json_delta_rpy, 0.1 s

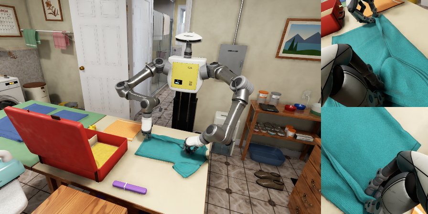R 572 -128 854, -46 -9 -89, 87 17 -46, 6, tips 17 39 134, 26 61 136, 7 62 135, -11 44 65. L 634 170 849, -27 -2 -96, -7 100 0, 6, tips 17 -39 134, 26 -59 137, 7 -63 136, -11 -62 132. Base. Camera 1495 225 1497, -88 -27 -40, -31 95 4

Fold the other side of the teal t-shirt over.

{"right": {"position": {"x": 0.7, "y": -0.1, "z": 0.7}, "grip": 0.35, "index": {"index_x": -1.6, "index_y": 0.4, "index_z": 0.0}, "middle": {"middle_x": 0.2, "middle_y": 5.1, "middle_z": 0.9}, "ring": {"ring_x": 0.0, "ring_y": -1.2, "ring_z": 2.9}}, "left": {"grip": 0.36, "index": {"index_x": -2.1, "index_y": -0.4, "index_z": -0.5}, "middle": {"middle_x": 0.4, "middle_y": 1.5, "middle_z": -0.8}}}
